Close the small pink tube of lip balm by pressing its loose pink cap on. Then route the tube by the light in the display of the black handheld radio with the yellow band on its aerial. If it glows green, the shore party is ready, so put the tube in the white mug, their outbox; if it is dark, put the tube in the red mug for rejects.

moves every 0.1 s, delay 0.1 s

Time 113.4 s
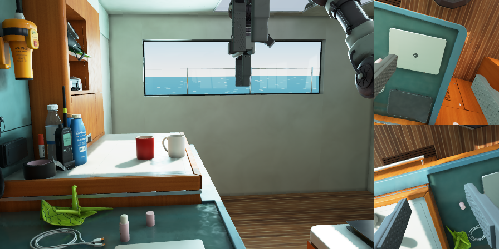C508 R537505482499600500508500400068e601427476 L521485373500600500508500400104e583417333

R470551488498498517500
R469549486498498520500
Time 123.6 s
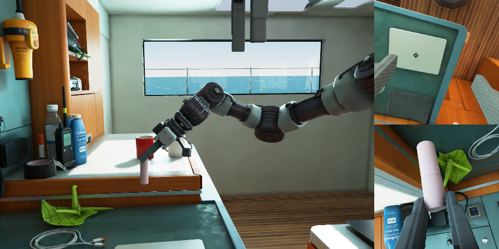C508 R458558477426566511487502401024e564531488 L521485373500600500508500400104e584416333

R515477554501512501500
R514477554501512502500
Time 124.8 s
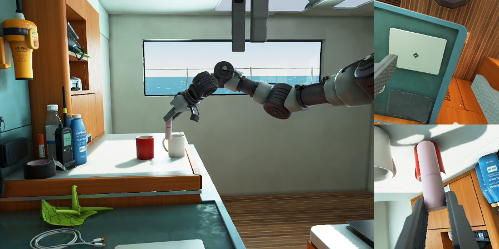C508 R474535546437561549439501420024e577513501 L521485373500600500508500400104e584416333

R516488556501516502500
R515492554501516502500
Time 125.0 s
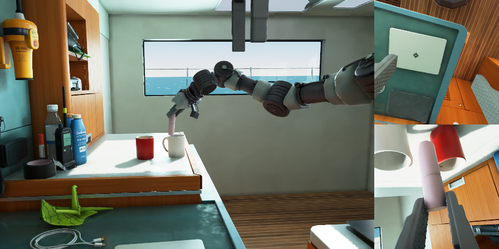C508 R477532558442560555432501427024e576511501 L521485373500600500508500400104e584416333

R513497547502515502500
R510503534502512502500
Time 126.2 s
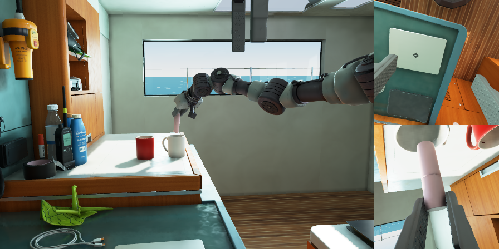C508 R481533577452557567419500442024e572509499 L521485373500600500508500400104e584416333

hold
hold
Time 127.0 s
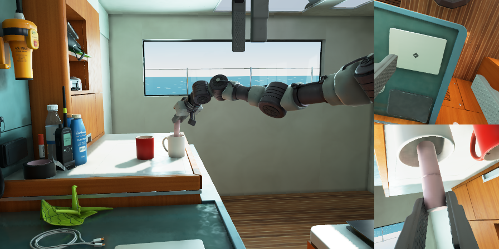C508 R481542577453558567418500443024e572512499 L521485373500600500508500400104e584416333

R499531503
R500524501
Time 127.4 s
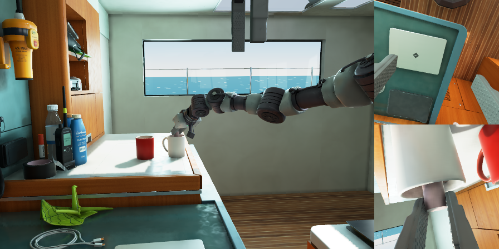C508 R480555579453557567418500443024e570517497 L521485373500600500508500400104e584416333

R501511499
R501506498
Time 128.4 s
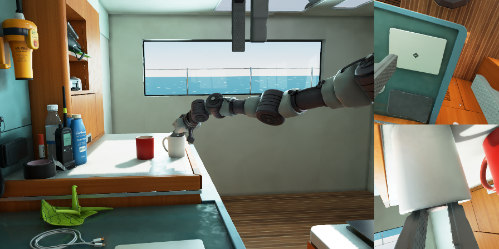C508 R480559579453557567418500443024e568518495 L521485373500600500508500400104e584416333

hold
R503498498500500500510
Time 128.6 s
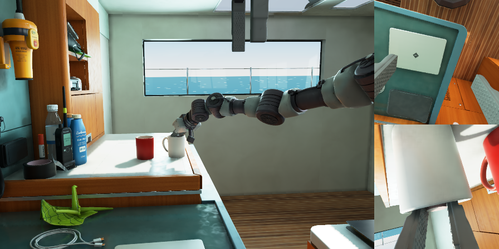C508 R480559580453557567418500443024e568518496 L521485373500600500508500400104e584416333

R503498498500500500507
hold
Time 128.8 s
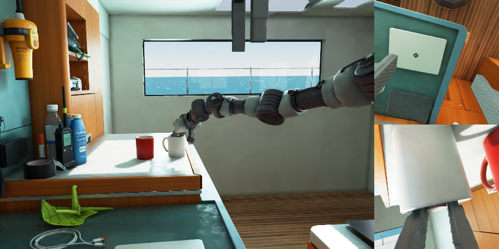C508 R480559580453558567418500443026e568518496 L521485373500600500508500400104e584416333

hold
R503494496
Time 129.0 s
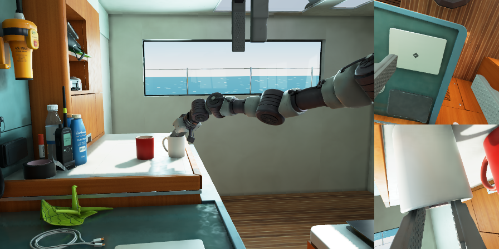C508 R480558580453558567418500443031e568518496 L521485373500600500508500400104e584416333

R505485494
R508474490e514491509
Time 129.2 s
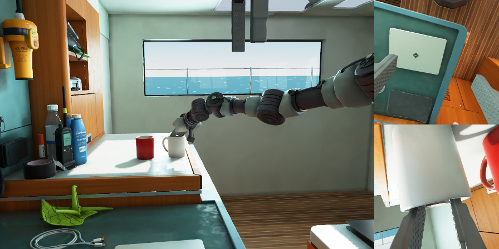C508 R480557579453558567418500443031e569518496 L521485373500600500508500400104e584416333

R513466483
R517464477500500500533
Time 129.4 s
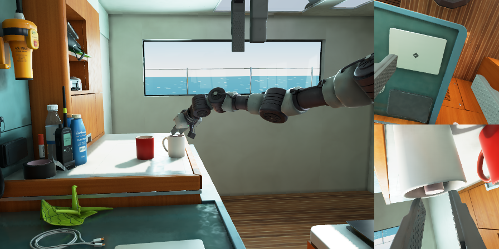C508 R481552577453557567418500443031e572517498 L521485373500600500508500400104e584416333

R520467473
R519473474
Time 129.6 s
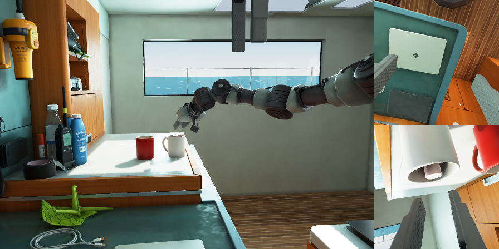C508 R485545573453557567418500443033e577514501 L521485373500600500508500400104e584416333

R517481477
R512489484
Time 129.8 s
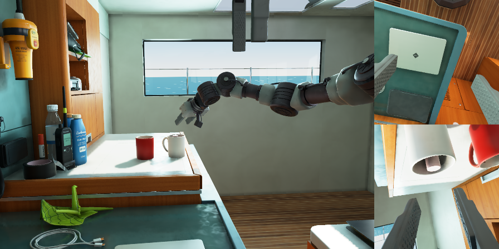C508 R488540568453557567418500443049e582512503 L521485373500600500508500400104e584416333

R506495492
hold
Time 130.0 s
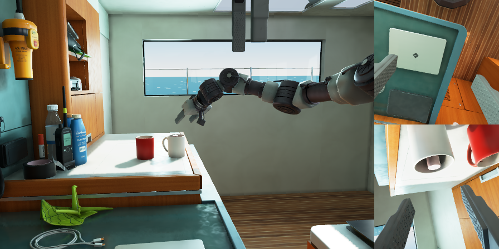C508 R490538565453557567418500443064e585511504 L521485373500600500508500400104e583416333

hold
R502499498
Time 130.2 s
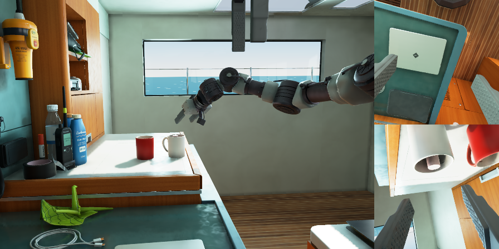C508 R490538565453557567418500443064e585510504 L521485373500600500508500400104e583416333

hold
hold
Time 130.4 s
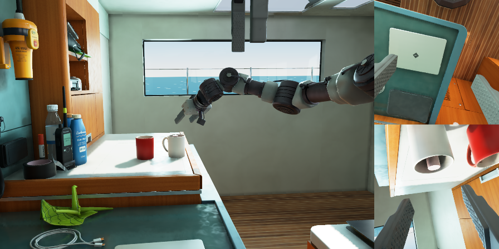C508 R490539565453558567418500443064e585510504 L521485373500600500508500400104e583416333

hold
hold
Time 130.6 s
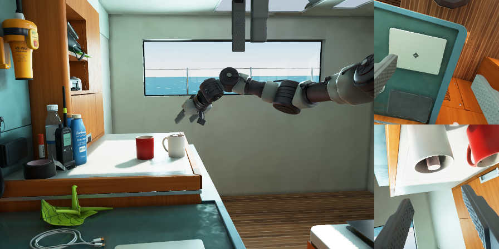C508 R490538565453557567418500443064e585510504 L521485373500600500508500400104e584416333

hold
hold
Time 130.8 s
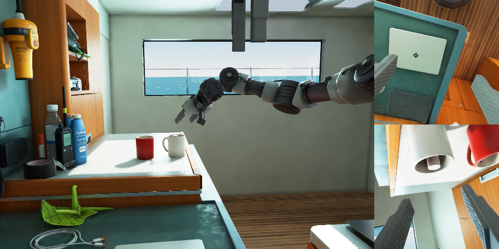C508 R490539565453558567418500443064e585510504 L521485373500600500508500400104e584416333

hold
hold
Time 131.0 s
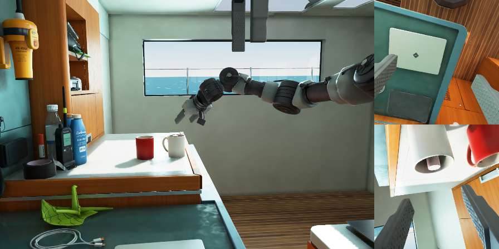C508 R490539565453558567418500443064e585510504 L521485373500600500508500400104e584416333

hold
hold
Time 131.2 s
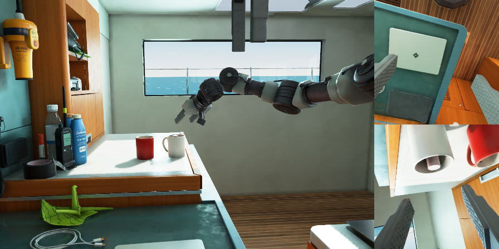C508 R490539565453558567418500443064e585510504 L521485373500600500508500400104e584416333

hold
hold
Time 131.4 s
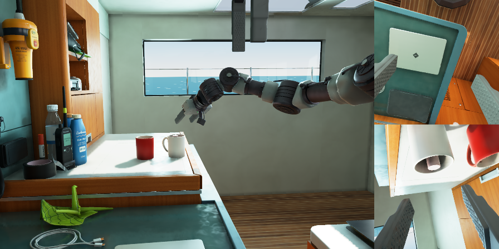C508 R490539565453558567418500443064e585510504 L521485373500600500508500400104e584416333

hold
hold
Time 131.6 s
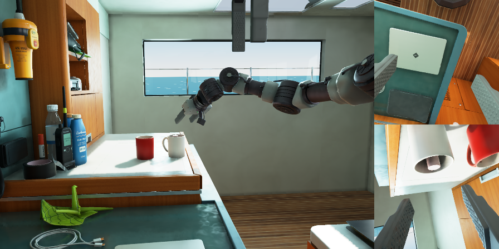C508 R490539565453558567418500443064e585510504 L521485373500600500508500400104e584416333

done
